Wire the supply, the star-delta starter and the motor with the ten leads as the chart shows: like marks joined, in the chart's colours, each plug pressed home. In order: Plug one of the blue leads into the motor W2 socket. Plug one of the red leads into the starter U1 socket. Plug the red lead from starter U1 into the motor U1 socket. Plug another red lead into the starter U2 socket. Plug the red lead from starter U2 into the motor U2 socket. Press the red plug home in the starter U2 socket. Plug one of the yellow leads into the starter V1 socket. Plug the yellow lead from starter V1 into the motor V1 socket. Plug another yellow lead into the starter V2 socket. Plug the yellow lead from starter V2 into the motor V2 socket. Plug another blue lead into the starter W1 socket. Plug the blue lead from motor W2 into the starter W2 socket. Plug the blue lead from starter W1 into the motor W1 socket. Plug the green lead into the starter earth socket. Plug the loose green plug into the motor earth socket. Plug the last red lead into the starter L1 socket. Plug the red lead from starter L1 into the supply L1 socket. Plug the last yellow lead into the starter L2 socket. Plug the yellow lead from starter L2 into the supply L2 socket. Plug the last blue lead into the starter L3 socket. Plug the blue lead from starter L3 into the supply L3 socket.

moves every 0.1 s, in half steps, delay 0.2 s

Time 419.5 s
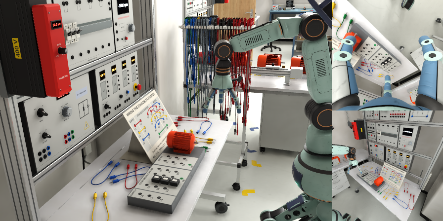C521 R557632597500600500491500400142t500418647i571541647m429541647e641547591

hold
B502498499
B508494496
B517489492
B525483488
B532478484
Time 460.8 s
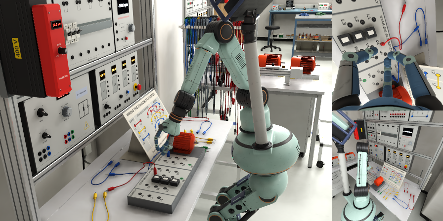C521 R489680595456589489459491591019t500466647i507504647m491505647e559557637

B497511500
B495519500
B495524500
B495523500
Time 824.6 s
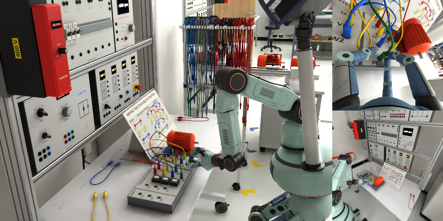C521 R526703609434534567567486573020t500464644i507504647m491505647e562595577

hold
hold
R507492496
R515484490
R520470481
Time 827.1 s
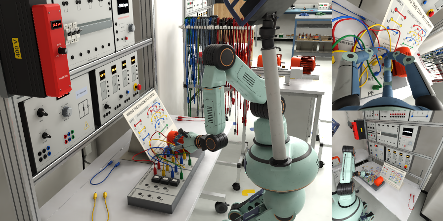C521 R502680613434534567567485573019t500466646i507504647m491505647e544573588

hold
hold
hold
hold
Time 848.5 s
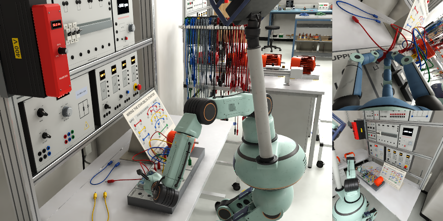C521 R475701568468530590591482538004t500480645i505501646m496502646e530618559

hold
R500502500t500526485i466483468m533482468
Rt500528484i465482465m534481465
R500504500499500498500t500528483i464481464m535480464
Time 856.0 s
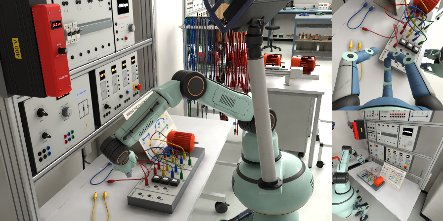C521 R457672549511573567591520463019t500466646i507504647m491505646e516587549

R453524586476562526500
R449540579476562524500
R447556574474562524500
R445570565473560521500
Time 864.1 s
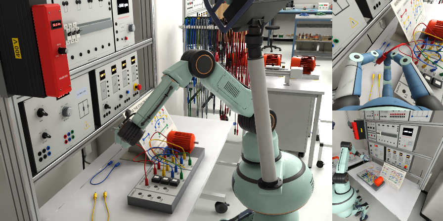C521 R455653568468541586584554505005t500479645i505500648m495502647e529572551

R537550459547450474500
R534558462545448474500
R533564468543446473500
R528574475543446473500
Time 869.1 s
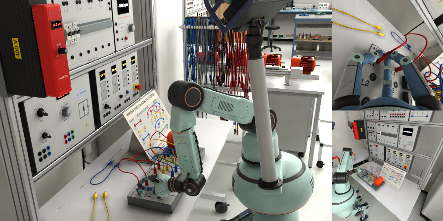C521 R469702554414531541537481591004t500480645i505500647m496502647e515597538

Rt500527484
hold
hold
R502508501
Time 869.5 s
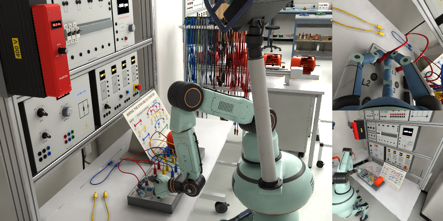C521 R469703554414531541537482591004t500480645i506501648m496502647e515598537

R502502501
R500500500
hold
hold
Rt500506496i478490483m519489484
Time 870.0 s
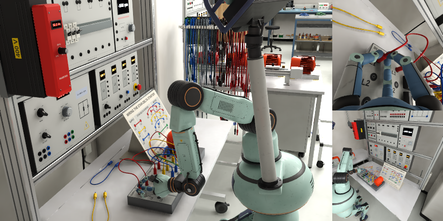C521 R469703554415532541537481591004t500480645i505500647m496502647e515597538

R502502501t500484499i502504499m496503500
Rt500486498
Rt500486498
Rt500493501i500502500
Rt500499503
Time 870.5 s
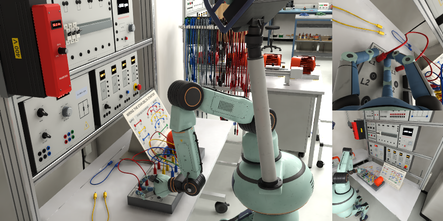C521 R469703554415533541536481591018t500466643i507503647m492504647e515597538

Rt500502503
Rt500503502
hold
hold
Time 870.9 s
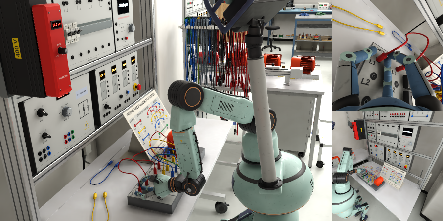C521 R469703554415533541536481591019t500466646i507504647m492505647e515597538

hold
R509492498
R518484495
R526470491
R527456487
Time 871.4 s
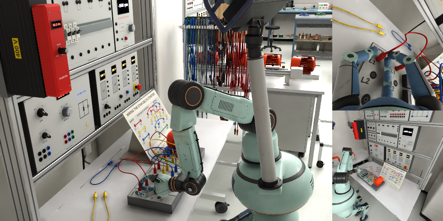C521 R471701553415533541536481591019t500466647i507504647m492505647e516595537

R522448488498502501500
R517442491494506505500
R512430493476520516500
R509418492458536529500
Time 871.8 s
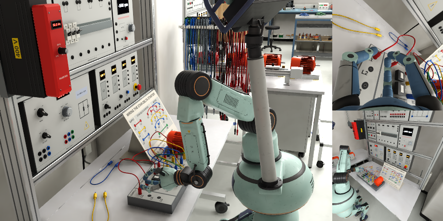C521 R476690551415532541538484591019t500466647i507504647m492505647e524584537

R502418494452542534500
R495422496450544535500
R483432501452546536500
R470442504452546534500
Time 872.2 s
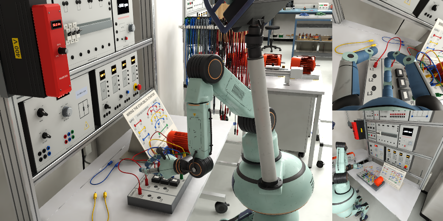C521 R477672550422531554562525575019t500466647i507504647m492505647e535571541

R458456506455546532500
R450464508454548534500
R445472511456550535500
R443476510457550533500
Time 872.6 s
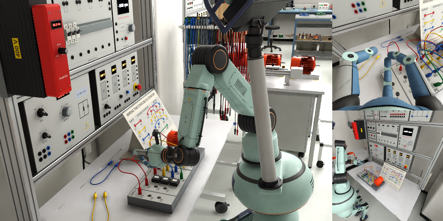C521 R470663552434534567571559540019t500466647i507504647m492505647e537567545

R442482512457548533500
R440486513457548533500
R440492513457550531500
R438498513457550531500
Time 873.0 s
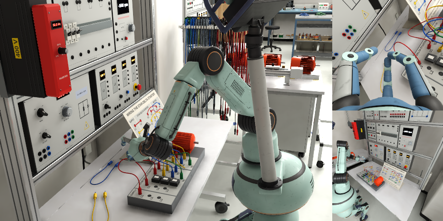C521 R456658555454546576555582483019t500466647i507504647m492505647e532570549

R438508513459550532500
R438516513459552532500
R440528513458554529500
R442536512458552527500
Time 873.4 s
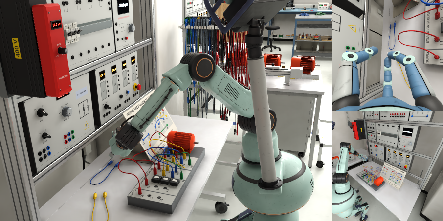C521 R445659557470560574525580445019t500466647i507504647m492505647e526575550

R447546511458554527500
R451554510459556525500
R455560510460558522500
R460564509459558519500
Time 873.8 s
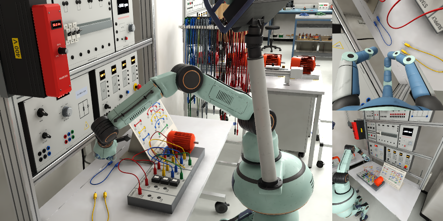C521 R432671559487580559476555420019t500466647i507504647m492505647e514589553

R462566509459558517500
R462568509459558517500
R462570509460560515500
R462572509459560513500
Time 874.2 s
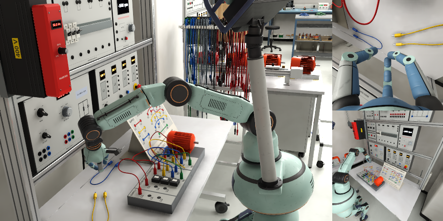C521 R423685560498593536435526428019t500466647i507504647m492505647e505603559

R464574508459560511500
R466572509462558508500
R477558506472540504500
R488544505484520504500
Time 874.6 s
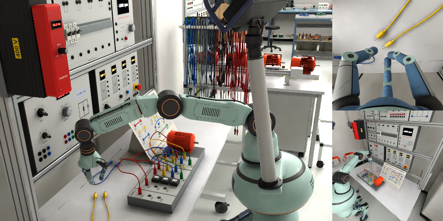C521 R416699560501599511410505457019t500466647i507504647m492505647e500615565

R496524501495508503500
R498510499
hold
hold
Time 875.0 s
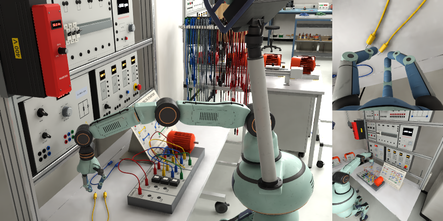C521 R413707561500600500404500471019t500466647i507504647m492505647e498625569

R500500500
hold
R501504498
R502522492
R503540488498502499500
R500544492
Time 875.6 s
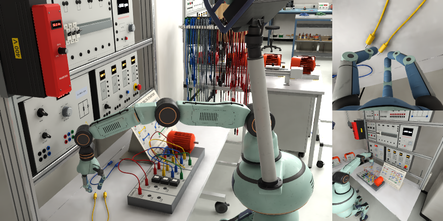C521 R413708560500600500404500471019t500466647i507504647m492505647e498625569

R499538498
R501530498
R500520500
R500512500
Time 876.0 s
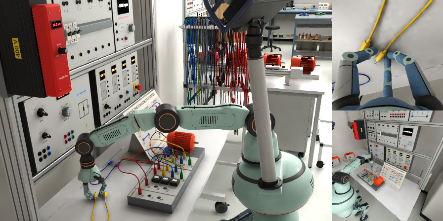C521 R414718559500600500404500471019t500466647i507504647m492505647e497632568

Rt500501500
Ri499501501m499501501
Rt500502500m498501501
Rt500505500i496498500m504498500
Ri497499500
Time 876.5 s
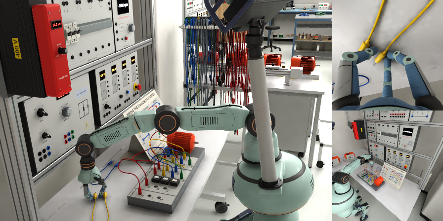C521 R414718559500600500404500471018t500466647i507503647m492505646e497633568

Rt500505500
Rt500505500m504499500
Rt500505500
Rt500505500
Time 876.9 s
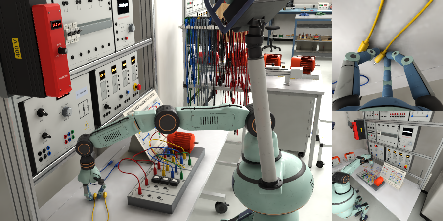C521 R413717559499600500404499471012t500472646i506502647m493503647e497632568

R504514499501500498500t500505500
R504510499t500501500i497500499m503499499
R504506499t500504498i491497495m508496495
R502504499t500508497i487494492m513492492
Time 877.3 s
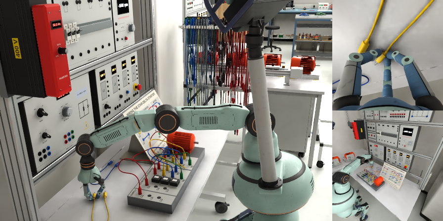C521 R413717559499600500404499471009t500476647i506502647m494503647e497632568

R502500499t500510496i484492490m516491490
R502492501
R500484500t500510496i484493490
R500474500t500506497i488496493m512494493
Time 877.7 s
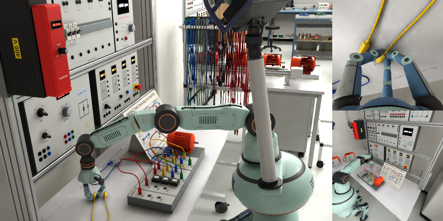C521 R414717559500600500404500471007t500478646i506501647m495502647e497631568

R500470500
R500468500
R500470500
R500480500
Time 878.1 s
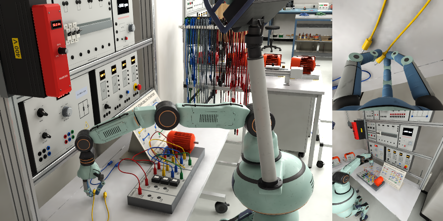C521 R414711559500600500404500471007t500477646i506501647m494502647e497627568

hold
hold
R503480497502492499500t500508497i486494492m514493492
R508458494507482498500t500511496i482492489m517491489
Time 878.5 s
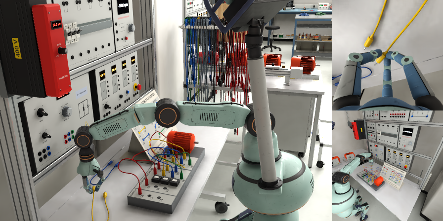C521 R414708559500600500404500471007t500477646i506501647m494502647e498625569

R516438488514462496500t500512495i482492488m518491487
R525428480519444493500
R535426473520436489500t500512495i481491487m519490487
R543434469521436485500t500514494i479490485m521489485
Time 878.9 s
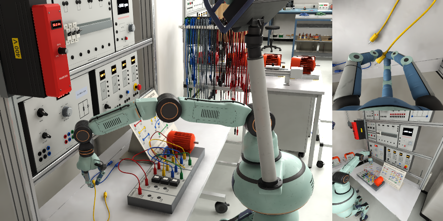C521 R416698557501600507413505452006t500478646i505501647m495502647e499619566

R549444462522436482500t500516493i477489483m523488483
R552458457521438477500t500517493i476489482m524487482
R557468456522438475500
R559478457523440473500t500516492
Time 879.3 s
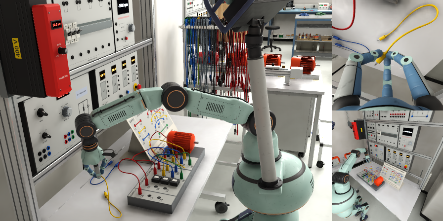C521 R426684551504597524447523419006t500478646i505500647m495502647e504605559

R561484458523442471500t500516492m524487481
R562486460524442469500
R566490467522444469500
R568490474525444466500t500514494i477489484m522488484
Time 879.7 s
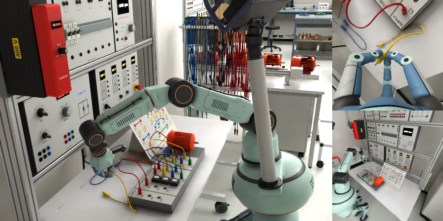C521 R439679542507590543494544410005t500479645i505501647m495502647e510598550

R568492483525446464500t500516492i475488481m524487481
R567494486525450464500
R569498493528450460500t500514493i477489483m522488483
R567500499531452459500t500516492i476488481m524487481
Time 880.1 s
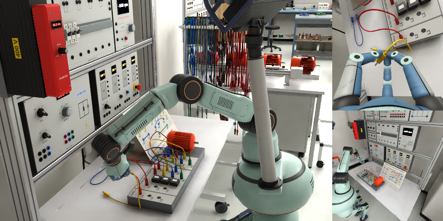C521 R456677538506576564547555431005t500479645i505501647m495502647e517591541

R565502505531454459500t500514494i477489484m522488484
R564506509530456457500t500513495i479490486m520489486
R560512516532458455500t500512495i481491487m519490487
R554518520534462456500t500511495m518490487
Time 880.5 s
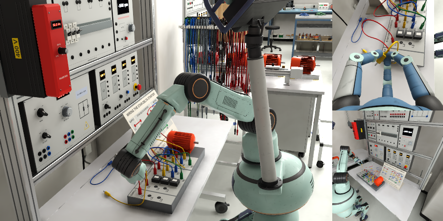C521 R469677539501560580579549463005t500479645i505501647m495502647e521589536

R550526529535464454500
R542532535535468452500
R534538541538472449500
R528542546538474449500
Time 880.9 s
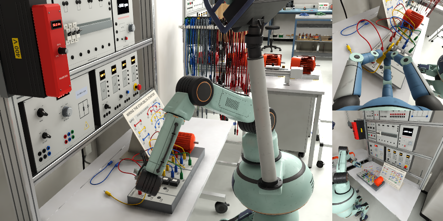C521 R481681546491536593598518502006t500478646i505501647m494502647e522593530

R520548552532480457500
R510552557524486468500i481492487
R504544549514492481500
R498532535
